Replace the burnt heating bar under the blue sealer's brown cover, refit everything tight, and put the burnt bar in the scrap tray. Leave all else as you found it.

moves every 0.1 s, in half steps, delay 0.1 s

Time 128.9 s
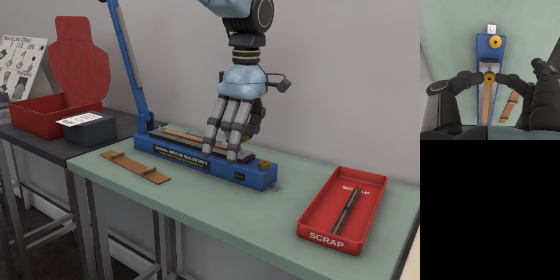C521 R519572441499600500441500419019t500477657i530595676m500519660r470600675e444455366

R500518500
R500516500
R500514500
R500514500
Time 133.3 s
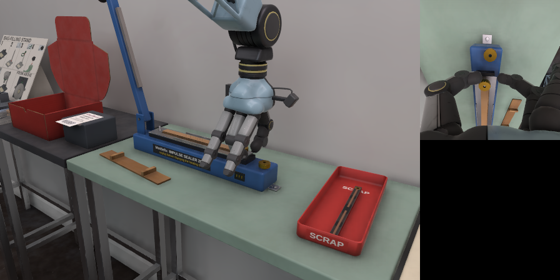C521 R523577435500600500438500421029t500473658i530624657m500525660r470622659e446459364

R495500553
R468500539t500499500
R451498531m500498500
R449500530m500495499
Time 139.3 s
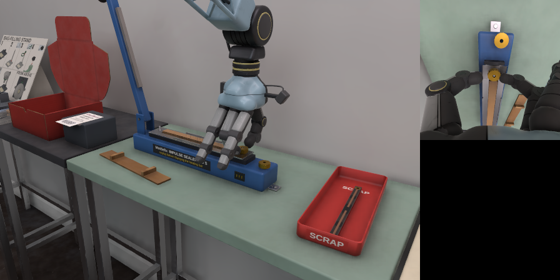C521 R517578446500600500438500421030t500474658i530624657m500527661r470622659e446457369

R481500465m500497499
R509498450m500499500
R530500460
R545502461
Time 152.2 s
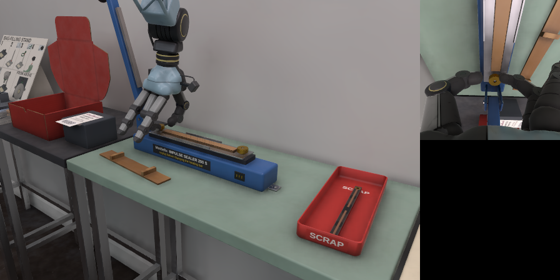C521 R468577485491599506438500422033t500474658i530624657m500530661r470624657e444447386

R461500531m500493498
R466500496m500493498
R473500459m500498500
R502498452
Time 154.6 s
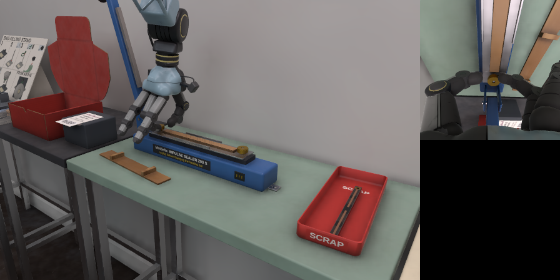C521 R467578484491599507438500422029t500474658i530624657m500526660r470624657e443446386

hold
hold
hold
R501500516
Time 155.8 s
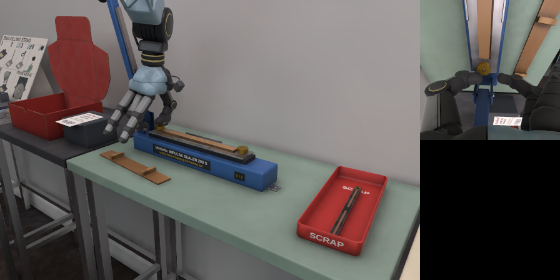C521 R462577483492599507438501421030t500471659i530624657m500524660r470624657e442443385

R550504467
R536502498
R515500538
R490500549
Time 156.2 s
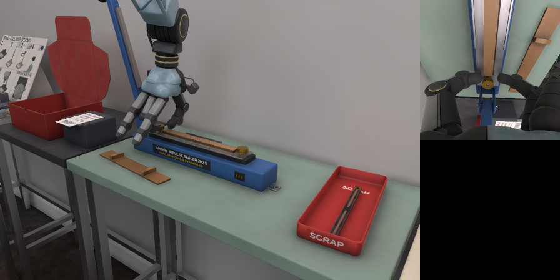C521 R469577483491599507438500422028t500473658i530624657m500525660r470624657e444447385

R471500538
R459500534m500495499
R461500531m500493498
R466500496m500493498
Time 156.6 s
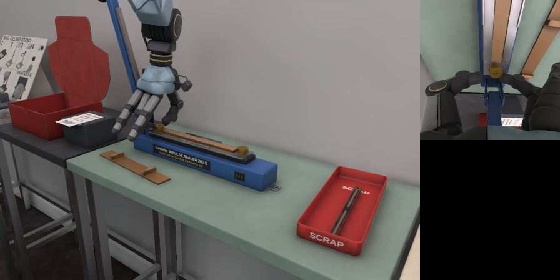C521 R463578490492599507438500422029t500474658i530624657m500526660r470624657e443445391

R474498460m500498499
R502498452
R531500463m500501500
R547504467t500501499
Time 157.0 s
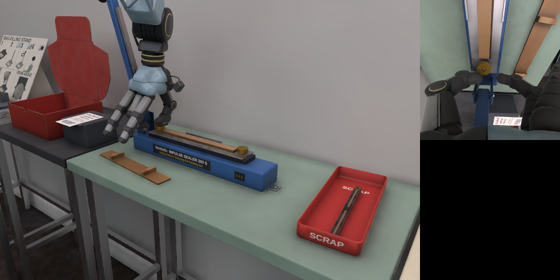C521 R460577484492599507438501421029t500472659i530624657m500524660r470624657e442443387

R550504467
R536502498
R516500536
R490502549
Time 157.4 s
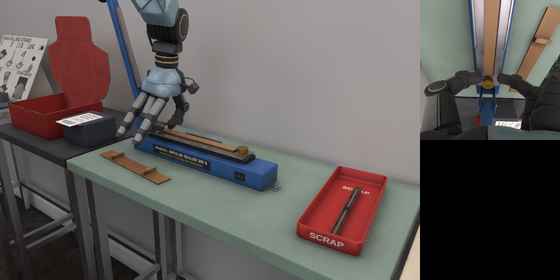C521 R469577481491599507438500422028t500473658i530624657m500524660r470624657e443446383

R470500540
R459500537
R461500531m500493498
R466500496m500493498
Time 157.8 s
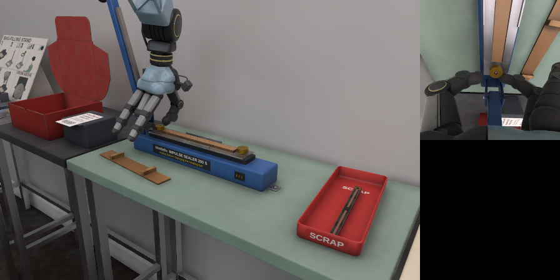C521 R463578489492599507438500422031t500473658i530624657m500527661r470624657e444446390

R474498460m500498500e490484469
R502498452e494494459
R531500463m500501501e501508467
R547502467e505514472
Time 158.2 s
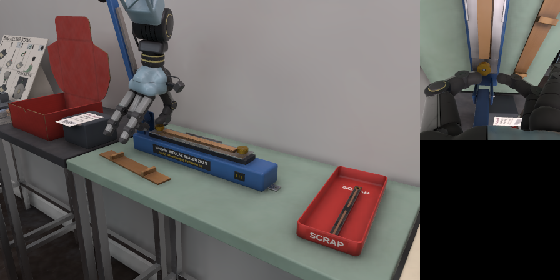C521 R461577484492599507438501421029t500471658i530624657m500524660r470624657e442443387

R550504467m500501500e507518476
R534502500t500504499
R515502535t500502500
R487502532
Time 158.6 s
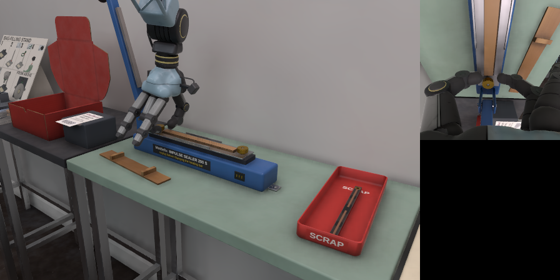C521 R469578483491599507438500422028t500474658i530624657m500524660r470624657e444447385

R470502508498494499500
R472500498501468498500
R488500499500438500500
R500502500500424500500
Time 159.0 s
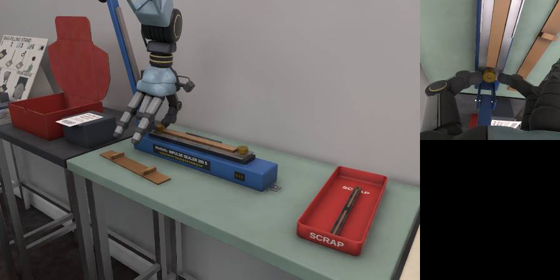C521 R465578484491599505457500410028t500474658i530624657m500525660r470624657e445448385

R503500500500426500500t500499500
R500500500500454500500
hold
R499500502500498500500
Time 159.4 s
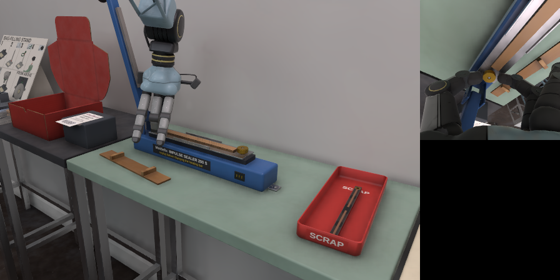C521 R465578483490599501491500400029t500473658i530624657m500525660r470624657e447453384

hold
hold
R500500500500502500500t500502500m500498500
R500500500500504500500t500505500m500495500
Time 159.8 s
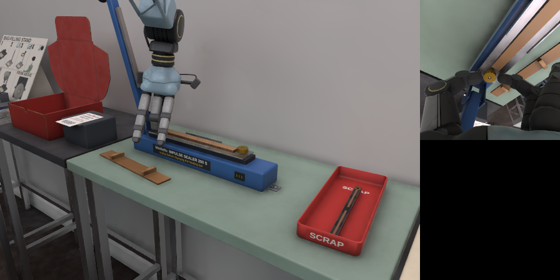C521 R465578484490599501491500400028t500473658i530624657m500525660r470624657e447453385

R500500500500506500500m500495500
R500500500500506500500t500504500m500495500
R498500499500510500500t500499500m500499500
R498500499500520500500t500504497i500497503m500491495r500497503
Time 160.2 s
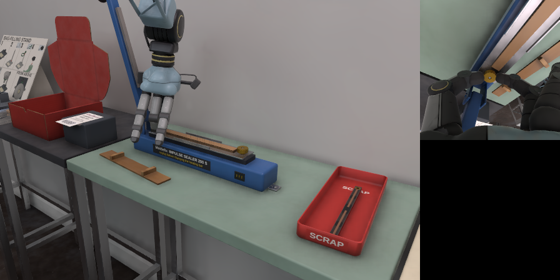C521 R465578484490599502486500401021t500476658i530624657m500521661r470624657e446452385

R498500499500546500500t500510494i500493506m500483490r500493506
R500500500500570500500t500514492i500493506m500477487r500493506
R500498500500580500500i500492506m500479488r500492506
R500498500500582500500t500514493i500492506m500478488r500492506
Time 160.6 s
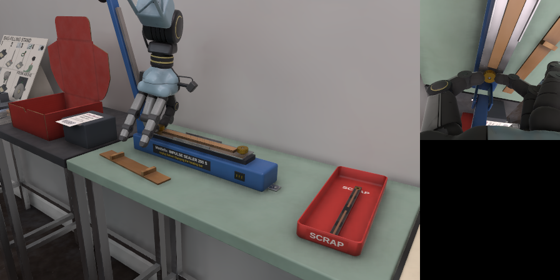C521 R465578484491599506445500416018t500477657i530617663m500518659r470617663e444447386

R500498500500582500500t500513494i500492506m500479489r500492506
R500496500500578500500t500512494i500492505m500481490r500492505
R498498499500550500500t500511495i500492505m500482491r500492505
R498498499t500510496i500494504m500484492r500493504
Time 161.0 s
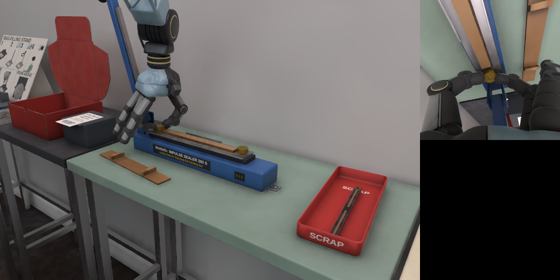C521 R465578484495599509411500454018t500478657i530607670m500518659r470607670e439438390

Rt500509496i500493504m500486493r500492504
Rt500508497i500495503m500487494
Rt500506498i500498501m500491496r500497502
R500498500500498500500t500502499i500503499m500497499r500502499
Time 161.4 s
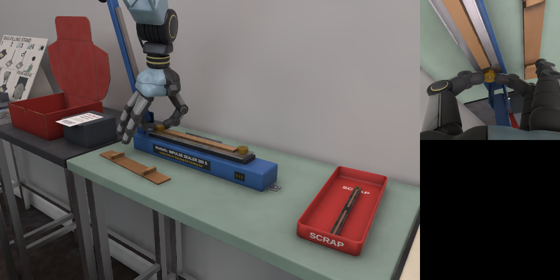C521 R465578484495599509411500455018t500477658i530601674m500519660r470600674e439438390

R500500500500496500500t500500499i500504498m500500499r500504498
R500500500500496500500t500499500m500500499e505508493
R498500499500490500500i500501499m500500499
R500500500500462500500t500499500i500501499m500501500
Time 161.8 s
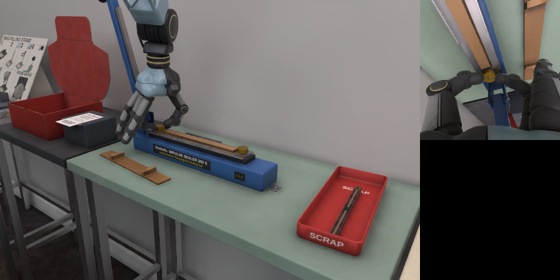C521 R465578484495599509413500451021t500476658i530602674m500520660r470604672e440439389

R500500500500432500500t500497500i500501499m500503500
R501502498500416500500t500496499i500501499m500504500
R500500500500414500500t500496499i500501499m500504500
R500500500500414500500i500500499m500502500
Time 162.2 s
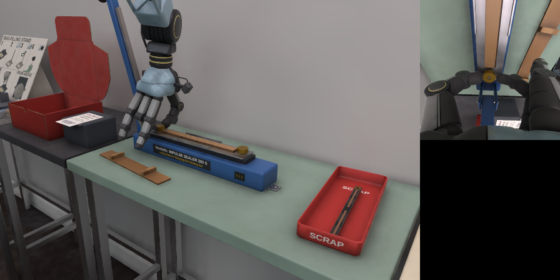C521 R465578484491599506445500417027t500473658i530597677m500523660r470604672e443446386

R500500500500420500500t500500501i500515491r500510494
R500500500500450500500t500501501i500525483r500515490
R500500500500482500500i500521486r500515489
R500500500i500512491r500511491
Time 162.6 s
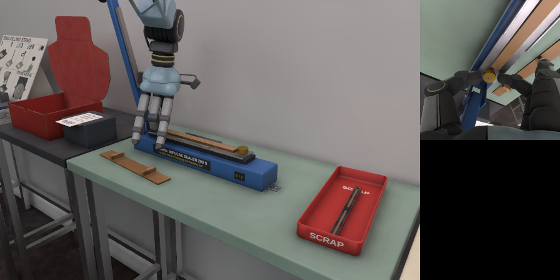C521 R465578484490599501487500401029t500472658i530610669m500525660r470614665e447453384

R500500500500500500500i500507494r500507494
Ri500505496r500505496
Rt500502500i500512490m500498500
R500500500500502500500t500505500m500495500
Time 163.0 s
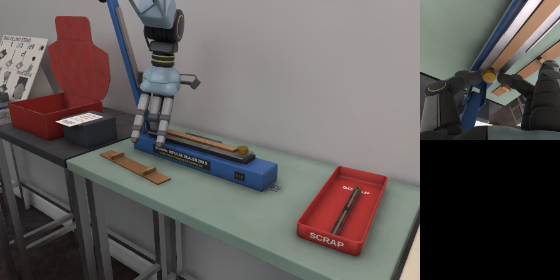C521 R465578484490599501488500401029t500472658i530613667m500525660r470624657e447453384

R500500500500504500500t500505500
R500500500500506500500t500504500m500496500
R500500500500506500500t500501499m500497499
R500500500500510500500t500506496i500499501m500488494r500497503
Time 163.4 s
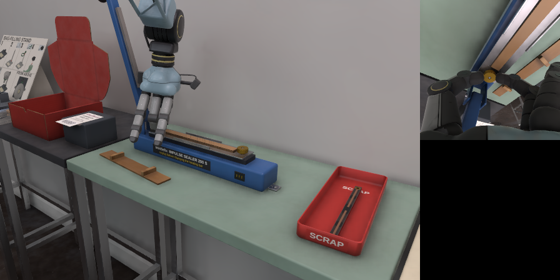C521 R465578484490599502485500401021t500476658i530622659m500521660r470625657e447452385

R498500499500520500500t500512493i500495504m500480488r500493506
R498498499500544500500t500513493i500492507m500478487r500491507
R499498502500566500500t500514493i500491507m500478488r500490508
R499498502500578500500i500492506m500479489r500493505
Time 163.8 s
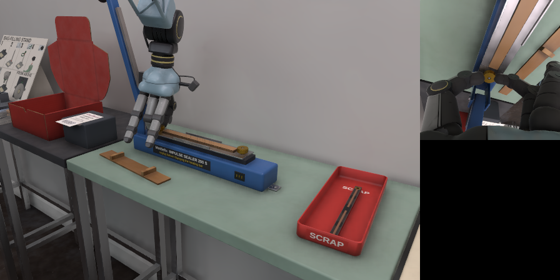C521 R465578484490599504463500407017t500477657i530617664m500518659r470615665e446450385

R499498502500580500500t500512494i500492505m500480490r500496502
R499498502500580500500t500511495i500494504m500482491r500498501
R499498502500574500500t500510495i500494504m500484492
R498498499500548500500t500509496i500494504m500485493r500503498
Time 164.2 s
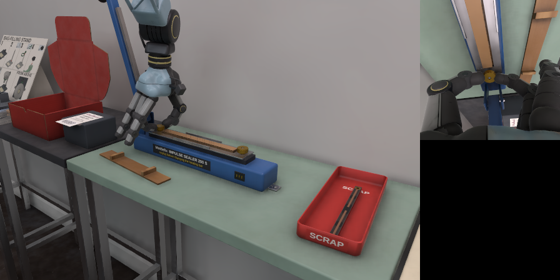C521 R465578484494599509415500448018t500478657i530607671m500518659r470604673e440440389

Rt500508497i500496502m500487494
Rt500507497i500499501m500488495
R500500500t500506497i500499500m500490495
Rt500505498i500498501m500492497r500503498
Rt500502499i500498501m500497499r500501499
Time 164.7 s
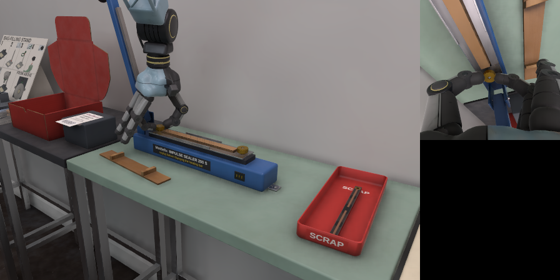C521 R465578484495599509411500455018t500477658i530603673m500519660r470604673e440438390

R500500500500498500500t500499500i500501500m500499500r500501500
R500500500500496500500m500500499
R500500500500490500500t500499500m500500499r500502499
R500500500500462500500t500499500i500500499m500501500
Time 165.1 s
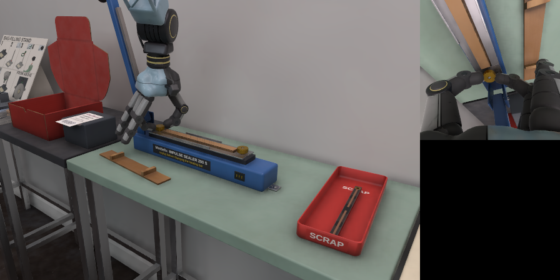C521 R465578484495599509413500451021t500475658i530604673m500520660r470604673e440439390

R500500500500432500500t500497500i500504497m500504500r500502499
R501500498500418500500t500495500i500505496m500505500r500502499e526552474
R500500500500414500500i500507496m500505500
R500500500500414500500t500498500i500508495m500502500r500503498
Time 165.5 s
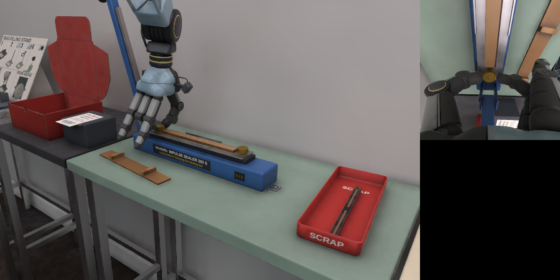C521 R465578484491599506444500417028t500472658i530602674m500524660r470606672e443446386

R500500500500420500500t500501500i500513491r500508494
R500502500500450500500i500511492r500515489
R500500500500480500500i500516487r500513490
Ri500514489r500509493
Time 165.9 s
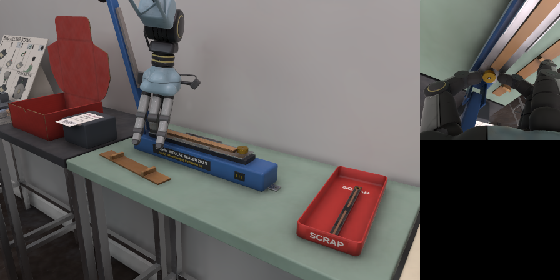C521 R465578483490599501487500401030t500472658i530610669m500525660r470613667e447453384

Ri500511491r500505496
R500500500500502500500t500501500i500509492m500498500r500508493
R500500500500504500500t500505500m500495500
R500500500500504500500
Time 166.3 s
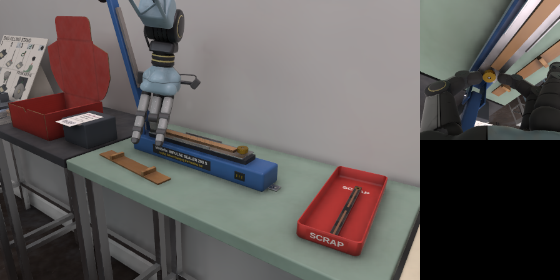C521 R465578483490599501487500401027t500474658i530624658m500524660r470621661e447453384

R500500500500504500500m500495500
R500500500500506500500t500500499i500500501m500498499
R500500500500512500500t500504497i500495504m500491495r500501499
R500500500500520500500t500510494i500493506m500483490r500497502
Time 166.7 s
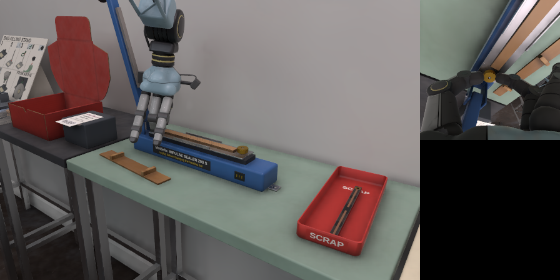C521 R465578484490599502483500401021t500476658i530625656m500520660r470621660e447453384

R500500500500542500500t500513493i500490508m500479487r500493505
R499498502500566500500i500493505m500480489r500492506
R497498500500578500500t500514494i500496503m500478489r500495503
R497498500500580500500i500498501r500498501
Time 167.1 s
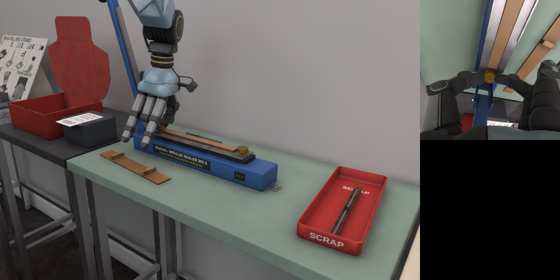C521 R465578484491599505450500413018t500477656i530609669m500519659r470609669e445449385

R497498500500580500500t500513494m500479489
R499500502500576500500t500512494i500501499m500481490r500503498
R499500502500550500500t500510495i500503498m500483491r500504497
Rt500509496m500485493
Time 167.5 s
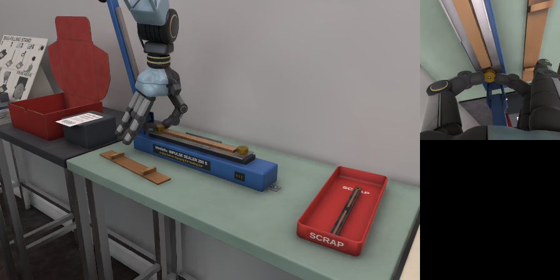C521 R465578484495599510412500453018t500477657i530604673m500519659r470604673e440439390

Rt500508496m500487494
Rm500488494r500505497
Rt500506497i500502498m500491496r500505497
Rt500502499i500501500m500497499r500502499
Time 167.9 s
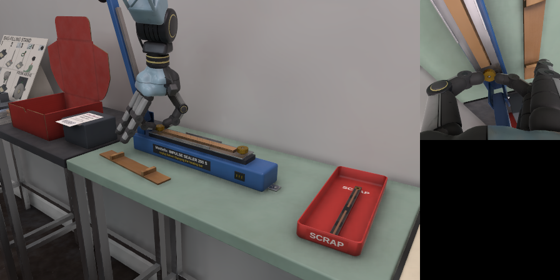C521 R465578484495599510411500454019t500477657i530605672m500519659r470604673e440439390

R501500498t500499500m500499500r500498501
R501498498i500502499m500501500
R501494498t500499500
R502478497t500499500i500499501r500498501
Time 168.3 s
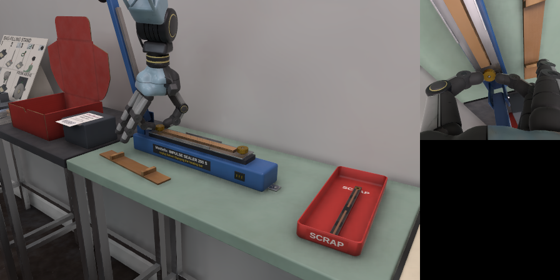C521 R465577484495599510411500455022t500475658i530605672m500521660r470603673e439439390

R507460493500496497500t500497500i500503498m500503500r500503499
R521458481501486488500t500495500i500508494m500506500r500510493
R535468468503476482500t500496500i500512492r500513491
R544478462503470478500t500498500i500509493r500508494
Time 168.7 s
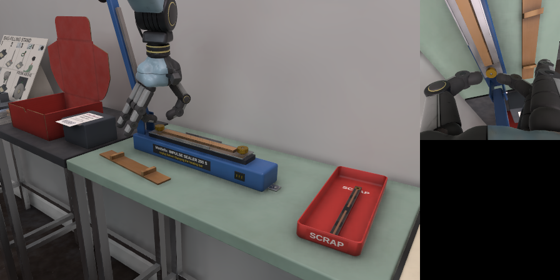C521 R468571481500600510414505449029t500472658i530607671m500524660r470607671e437434387

R548484460505470476500i500515488r500515489e483480461
R548488460503470475500i500511491e483484461
R547492457503470475500i500511491r500510492e484486464
R550494457501468478500
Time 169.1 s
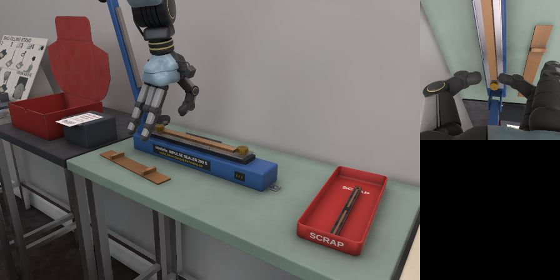C521 R478567473514598514430520432032t500471657i530617664m500527660r470618663e433430379

R553496456499468480500i500508493r500505496
R556496456494468484500i500505496
R557498454490466486500i500505496r500505496
R558500455487466491500
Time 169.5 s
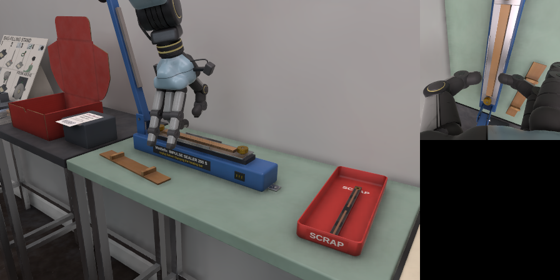C521 R490566464523596516451526417032t500471657i530623658m500527660r470623659e431430371

R559504451485466497500i500501499
R559504454485466504500r500501498
R557506457486466510500i500502498
R555506460486468512500r500503497
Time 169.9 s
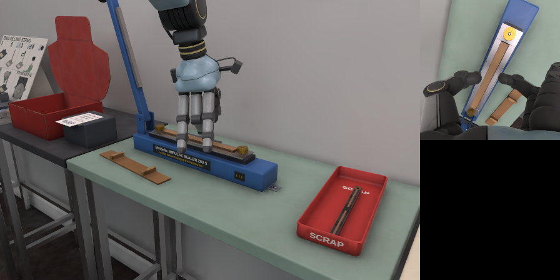C521 R502567454520597512475517405032t500471657i530623658m500527660r470622660e434437364

R555508460487470515500r500503497
R554510462486468517500r500503497
R554516462486468517500r500503497
R545522468488474514500r500503497
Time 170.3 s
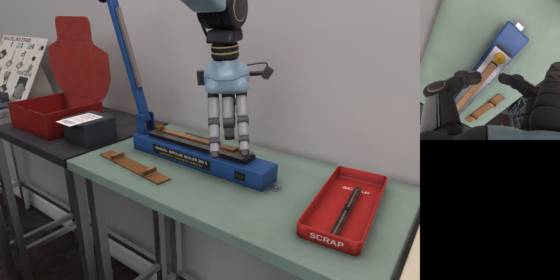C521 R513569446506600506496506400032t500471657i530623659m500527660r470620661e441450360

R533530474490480510500r500503497
R519538487
R508540496497496500500r500503497
R500526500r500503497
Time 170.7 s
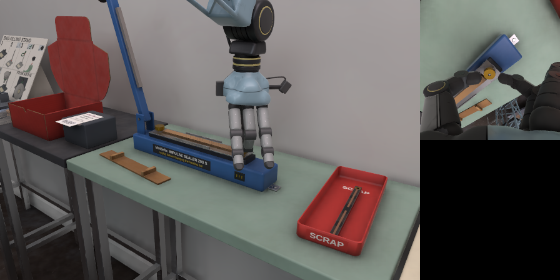C521 R520576441499600501508501400032t500471657i530623659m500527660r470618663e446461363

Rr500503497
Rr500504496
hold
Rr500506495
hold
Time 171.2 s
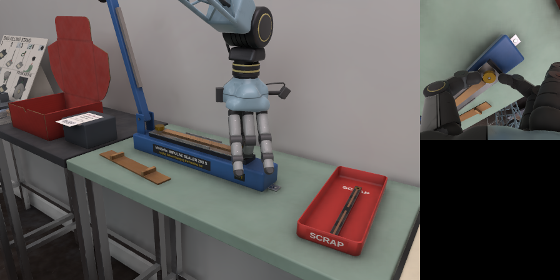C521 R519578441500600500508500400032t500471657i530623659m500527660r470616665e447462364

hold
R500500500500502500500t500503500i500502498m500497500r500508493
R500500500500504500500t500505500m500495500
R500498500500506500500
